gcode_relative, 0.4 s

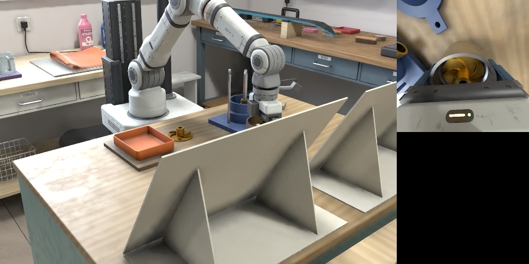R 682 62 36, 0 -1 -100, 97 -23 0, 110. Camera 1540 -668 532, -79 48 -39, 52 85 0

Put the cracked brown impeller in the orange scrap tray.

G91 G1 X-0.3 Y0.0 Z53.7
